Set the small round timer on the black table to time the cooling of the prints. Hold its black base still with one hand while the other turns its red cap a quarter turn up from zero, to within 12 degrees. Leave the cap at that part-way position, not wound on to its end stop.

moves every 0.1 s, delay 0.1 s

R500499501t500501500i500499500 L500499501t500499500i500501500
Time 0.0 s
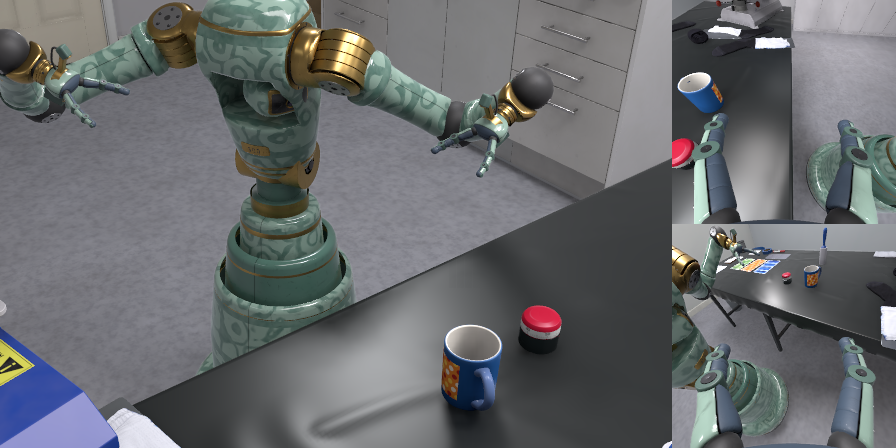C532 R413620530588541475468511406083t500451596i500549597e367642589 L547641523428546448442501581083t500550596i500451597e557658592

R506501499t500505500i500495500 L502500498502499499500t500495500i500505500
R516504496499501500500 L505501493504496498500
R530508491498502499500t500505500i500496500 L509502487507493497500t500495500i500505500
R541512487498502499500t500504500i500496500 L512502482510491496500t500496500i500504500
R547515485498503499500t500505502i500491502 L514503479512489495500t500495502i500509502
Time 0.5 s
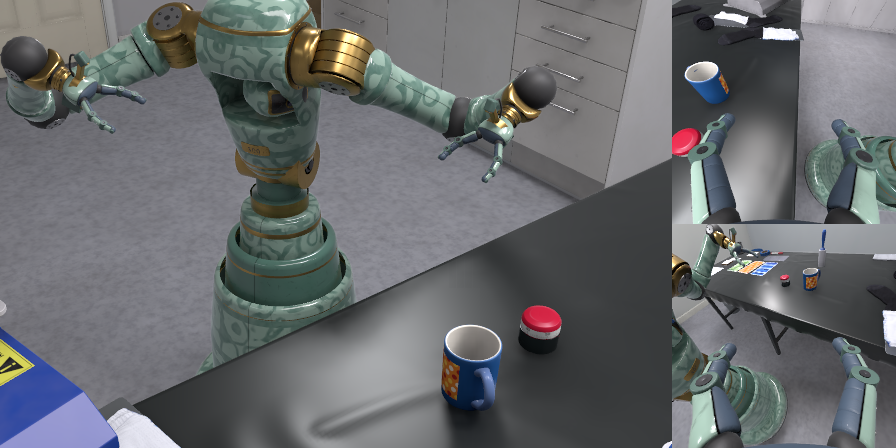C532 R425624526587540473466510406075t500457597i500543597e370645584 L550642517435555447434496575075t500543597i500457597e561654589

R548516484497503499500t500519502i500469500 L514504479512488495500t500480502i500530500
R548517485497503499500t500506501i500489501 L514504479512488495500t500494501i500511501
R547518485497503499500t500520499i500470495 L514504478511487494500t500481499i500529495
R547519485498503499500t500490498i500517498 L514504479510487494500t500511498i500484498
R546520486498503499500t500489498 L513505479510487495500t500511498
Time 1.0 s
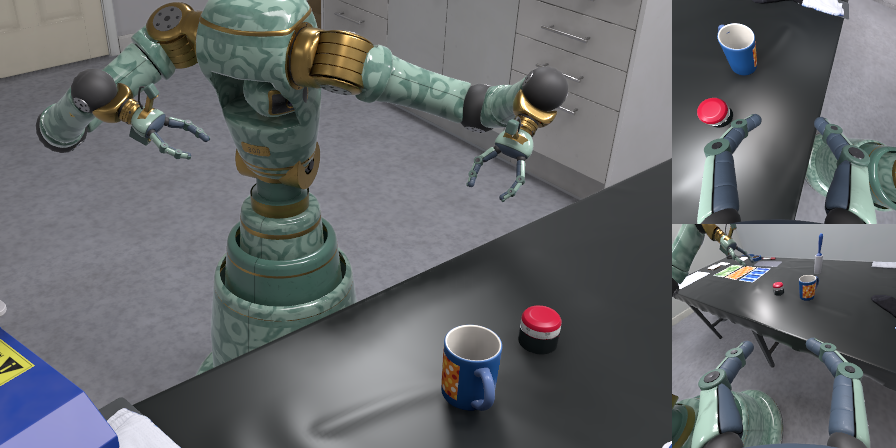C532 R451634516586537466461507408034t500473598i500518598e381651572 L559645505454572448418489556035t500527598i500482597e567644582

R546521486497503499500 L513505479510486495500e505490478
R545521486497503499500 L513505479509486494500e503493477
R545522485497503499500i500504499 L514505479508486494500e503490479
R544523486498502499500 L514505479508485494500e504484480
R544524486498502499500 L513506479508485494500e502487478
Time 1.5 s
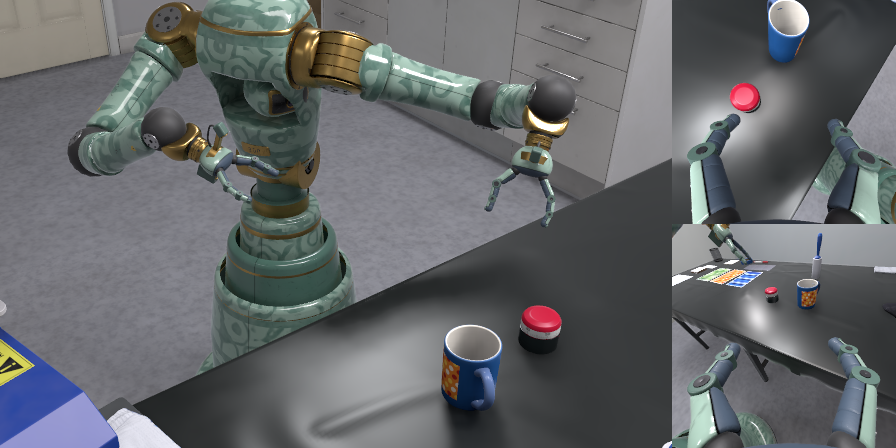C532 R476646507585534461457503410071t500459597i500541597e397658563 L567649493476584452405490531071t500541597i500460597e569638571

R544524486497503499500 L513507479507485494500e500490476
R542523487497503499500 L512506480506486494500e499491478
R537522488498503499500 L511506483505487494500
R528517491498502499500 L508504487504490495500
R518510496 L505502492503493497500
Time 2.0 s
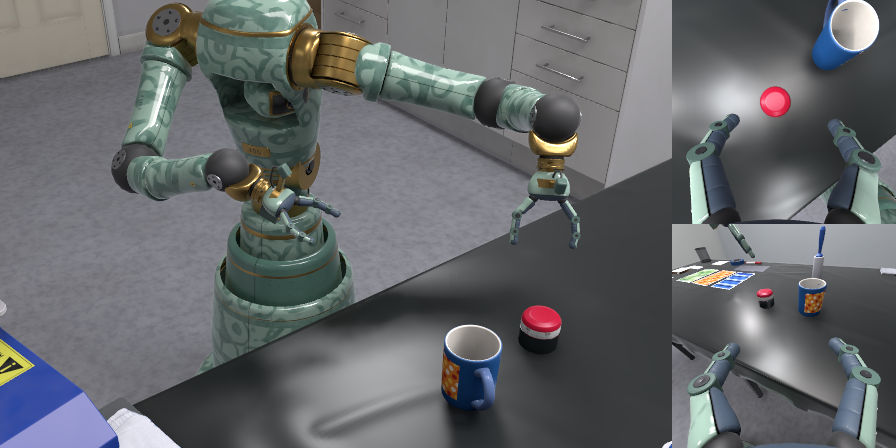C532 R497658500584531455453500412072t500459597i500541597e415663559 L573653482496591458400498506071t500541597i500459597e568633560

R510506498499501500500 L503501496501496498500
R505503499 L501500499500498499500
L500499500
hold
hold
hold
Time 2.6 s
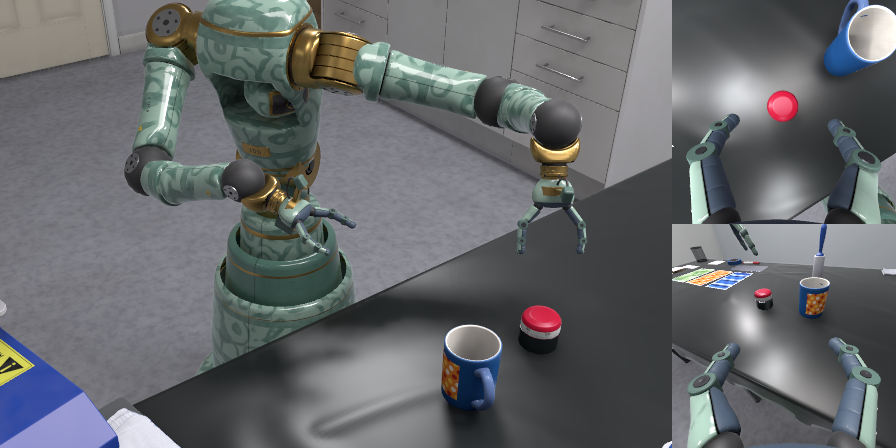C532 R500660499584530454452500412072t500459597i500541597e418664559 L574653481499591459400500502071t500541597i500459597e568632559

hold
hold
R499498503 L499498503
hold
L499498502
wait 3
R500505501e506510503 L499505501e497515494
R500514501e512524506 L499513501e493532490
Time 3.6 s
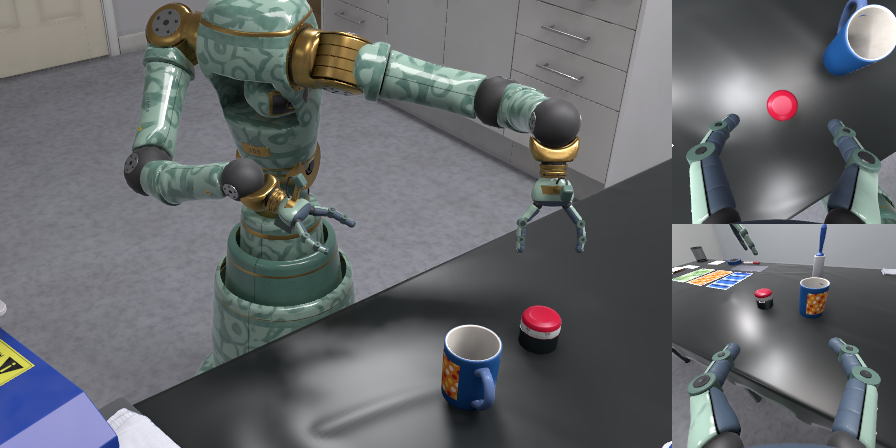C532 R500660499584530454452500412072t500459597i500541597e419665560 L574653481499591459400500502071t500541597i500459597e568634558

R500521501501500500500e514532507 L500520501e491540489
R499524501e513533507 L500525501501500500500e491541489
R499523501e511531506 L499524502e491539490
R500520502e510529504 L499520502e491535490
R500518502e510528503 L500518502e491534490
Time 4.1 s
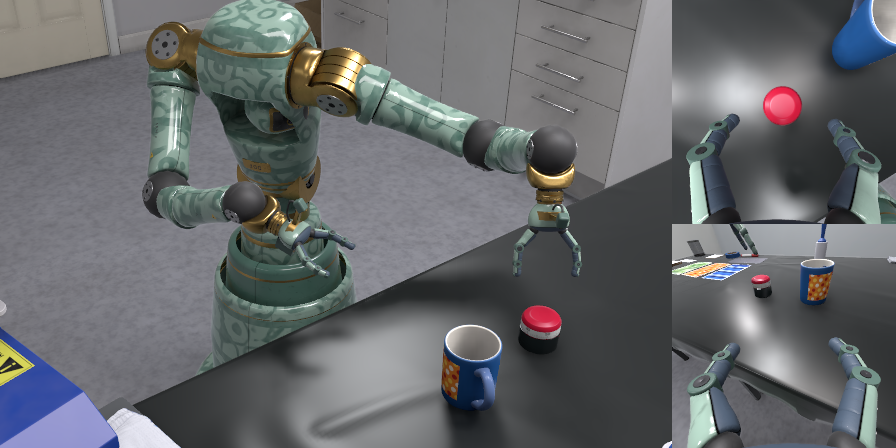C532 R500672499584531455452501412072t500459597i500541597e425683564 L574666481499592460400500502071t500541597i500459597e563656553

R500514501e510526501 L500514501499500500500e491533487
R500506501499500500500e510518501 L499506501e491524487
Re507507501 Le494511492
hold
L500499502
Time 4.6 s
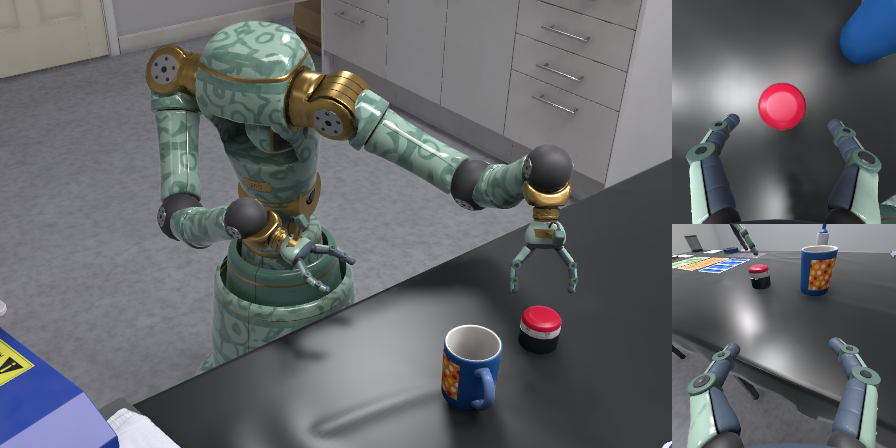C532 R500677499584530454452500412072t500459597i500541597e429691564 L574670481499591460400500502071t500541597i500459597e559666549

hold
hold
hold
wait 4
L500505500
L500512499
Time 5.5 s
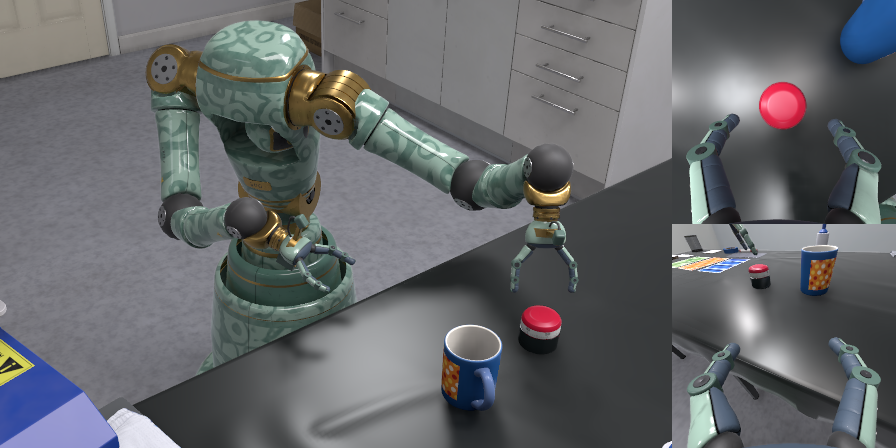C532 R500677499584531454452500412072t500459597i500541597e429690564 L574672481499591460400500502071t500541597i500459597e559666549

L500518498
L500521497
L501520497
L500517497t500494500i500505500
L500512497
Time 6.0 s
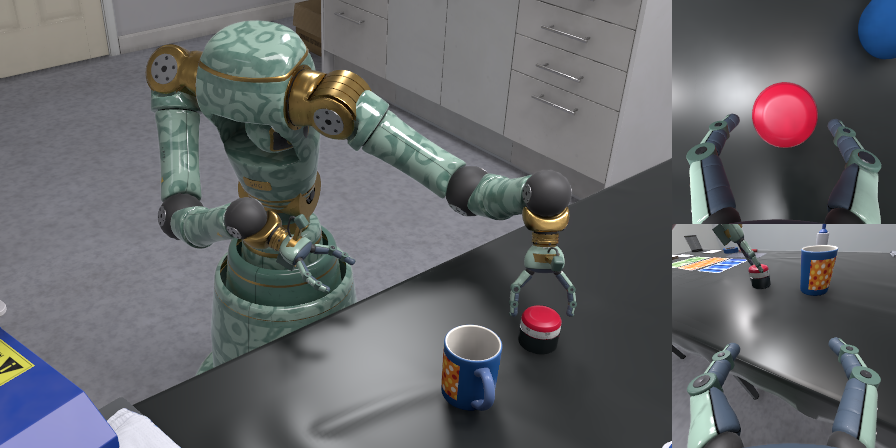C532 R500677499584531454452500412072t500459597i500541597e429691564 L575682479499592460400500502070t500541597i500460597e558670550

L500506498i500505500
L500502500i500505500
L499500501t500499500i500505500
Lt500499500i500505500
Lt500498500i500505500
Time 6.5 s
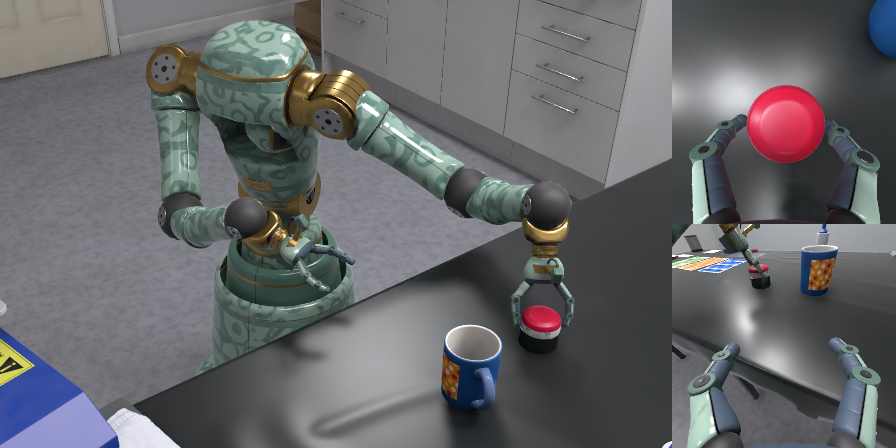C532 R500677499584531454452500412072t500459597i500541597e429691564 L575684478499592460400500502056t500535597i500468597e557671550

Lt500497500i500505500
Lt500496500i500501500
Lt500493500i500511499
Lt500477496i500533490
Lt500464489i500548474
Lt500461485i500549468
L499498501t500459483i500549467
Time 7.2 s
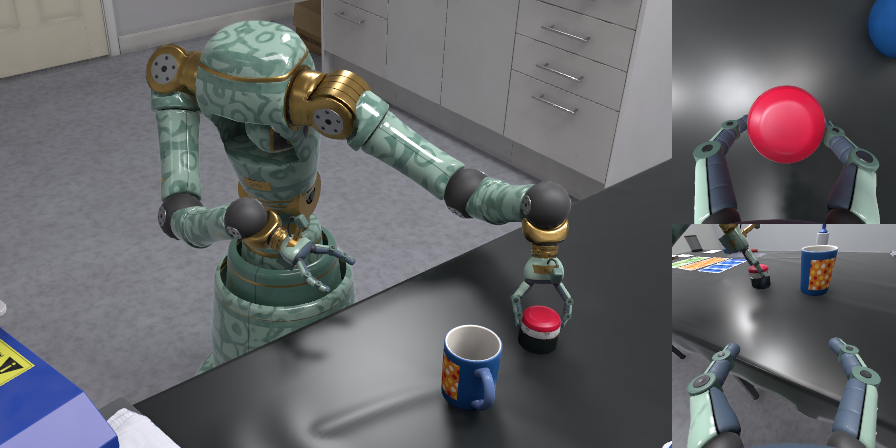C532 R500677499584531454452500412072t500459597i500541597e429691564 L575684478499591460400500502050t500532596i500472596e557671550

L498493502500501500500t500459482i500549466
L494487503500502500500
L483484505500504500500
L472484507500505500500
L463487509500506500500e499504504
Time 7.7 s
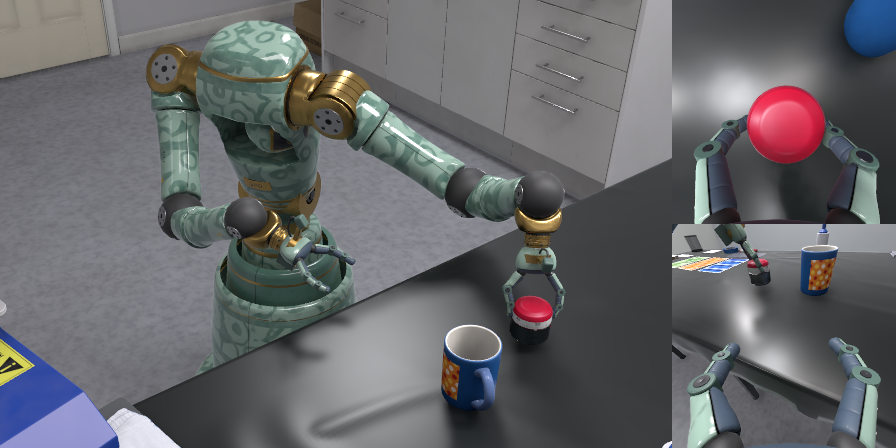C532 R500677499584531454452500412072t500459597i500541597e429691564 L568679479497592460400500508050t500532596i500471596e557671550

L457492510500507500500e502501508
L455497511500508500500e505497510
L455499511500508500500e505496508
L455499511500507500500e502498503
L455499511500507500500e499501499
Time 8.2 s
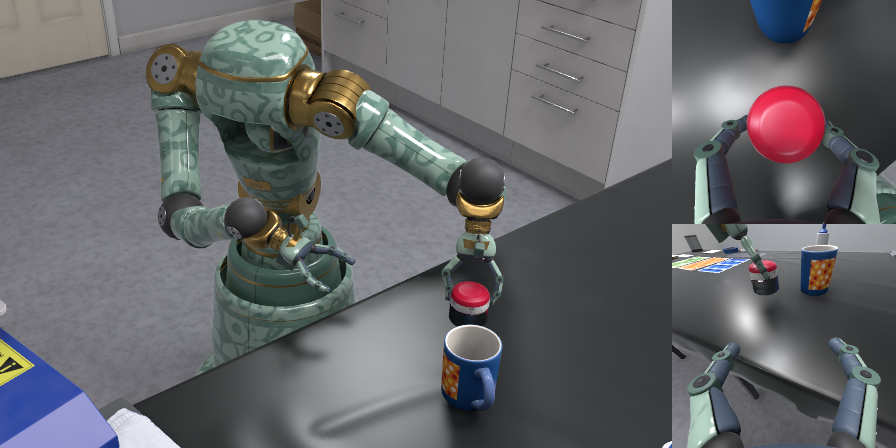C532 R500677499584531454452500412072t500459597i500541597e429690565 L544677485492592461402500521050t500532596i500471596e559670554

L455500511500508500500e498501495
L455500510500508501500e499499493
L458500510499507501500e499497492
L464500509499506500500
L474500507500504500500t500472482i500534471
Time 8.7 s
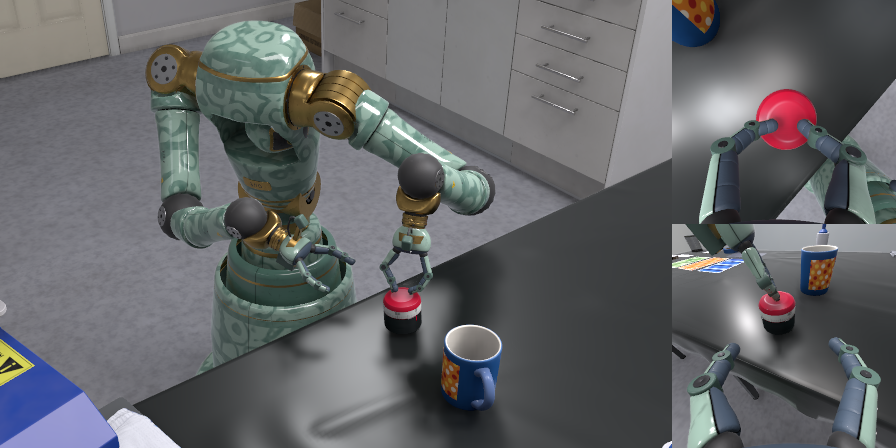C532 R500677499584530454452500412072t500459597i500541597e429691564 L521678490487591462406500534000t500507590i500501586e558670551

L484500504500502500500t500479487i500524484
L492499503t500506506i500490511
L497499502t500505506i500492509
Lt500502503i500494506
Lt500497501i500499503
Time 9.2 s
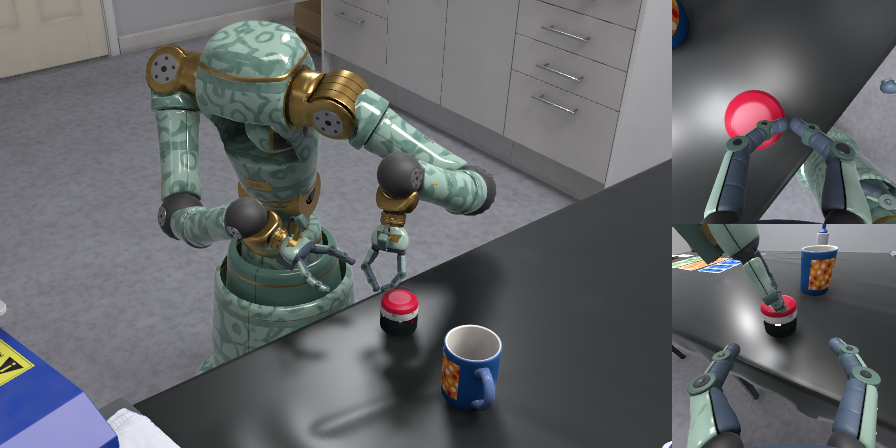C532 R500677499584531454452500412072t500459597i500541597e429691564 L517678491486591462407500536005t500511596i500495596e558669549

L500497501t500505500i500491501
L500492502t500518500i500477500
L500487502t500530500i500466500
L499483501t500526500i500470500
L499481501e505484493
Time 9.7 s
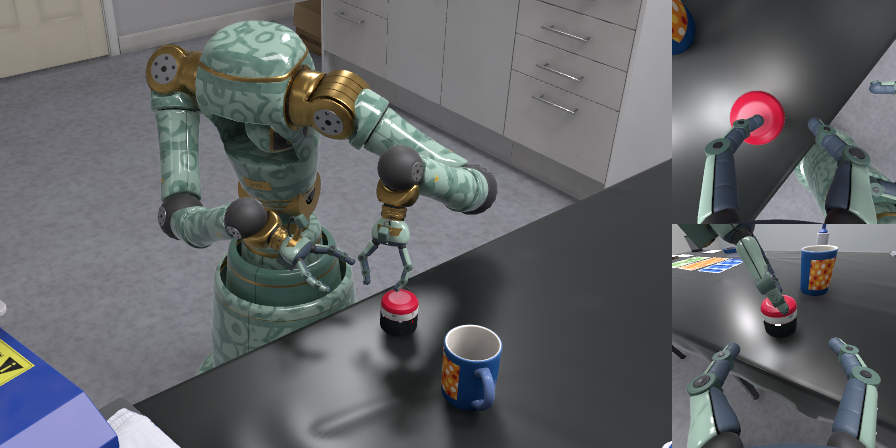C532 R500677499584531454452500412072t500459597i500541597e429691564 L517673491486591462407500536056t500535597i500468598e558667547

L500483501e506483495
L500488501e504487497
Le502493498
L500497502
hold
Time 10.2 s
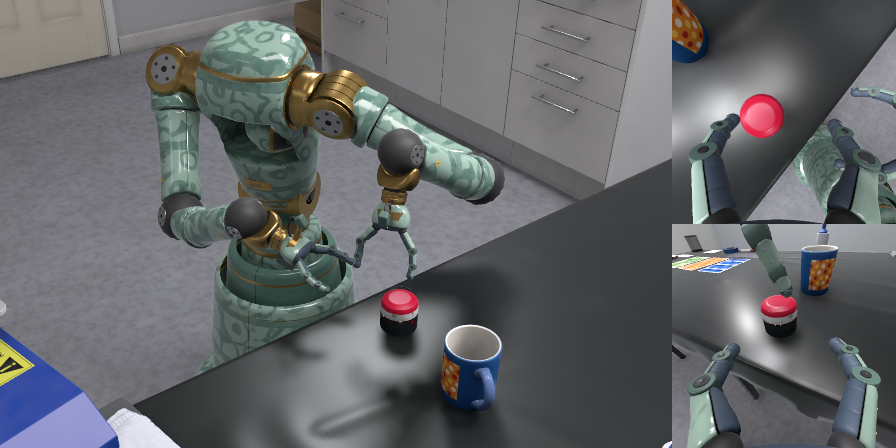C532 R500677499584531454452500412072t500459597i500541597e429691564 L517668491486591462407500536071t500541597i500460597e560661546

hold
R499499501 L502500501500497500500
R498499500 L504501502500492500500
R496499499500501500500 L507503503500488500500
R495499499 L510503503500485500500e502500506
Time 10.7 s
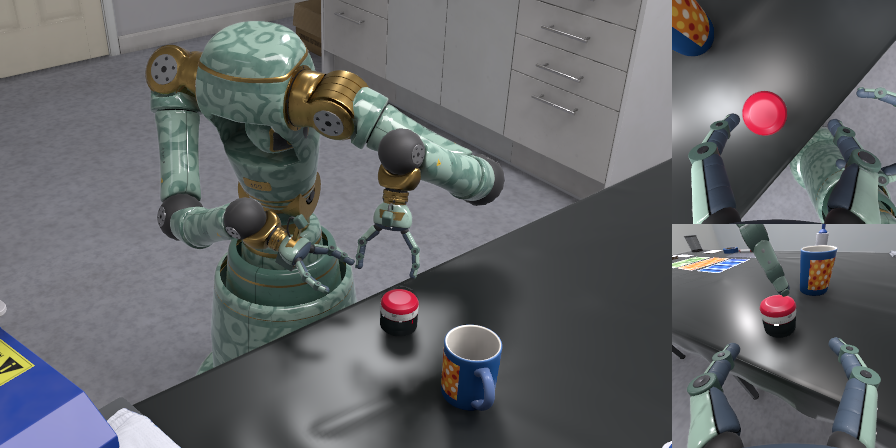C532 R499677499583531454452500413072t500459597i500541597e429691564 L519669491490592461403500526071t500541596i500459597e560663547

R496499499500501501500 L510503503500485500500e504496507
R497499499 L509503503500487500500e503497505
R497500500 L507502502500490500500
L504500501500494500500
R499499501 L501500501500497500500
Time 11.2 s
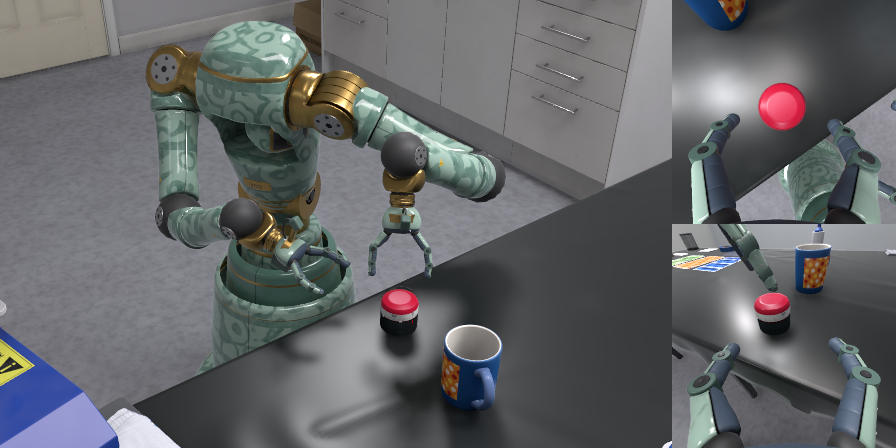C532 R497677498583531453451500413072t500459597i500541597e428690564 L523671492498592460400500505071t500541596i500459597e561662549

hold
L500499502
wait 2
L500499501
L500500501
L500505500499499500500
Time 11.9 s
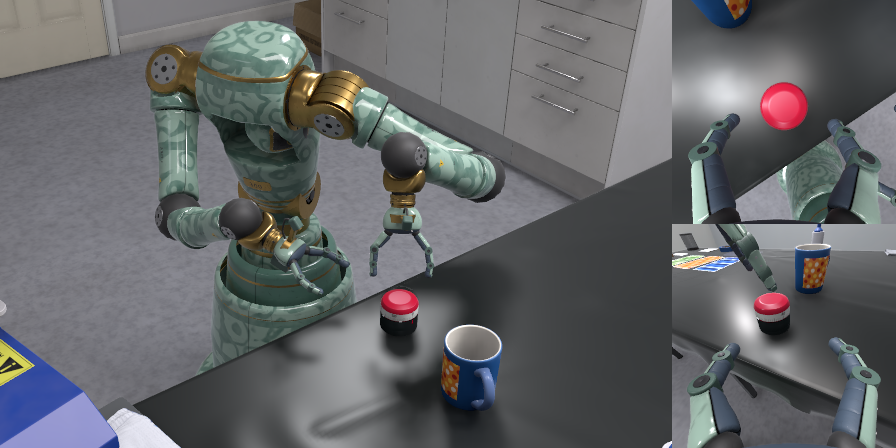C532 R497677498583531453451500413072t500459597i500541597e428690564 L524671492498592460400500504071t500541596i500459597e561662550

L500511499
L500516498
L500520497
L500520497
L500517497500500499500t500495500i500504500
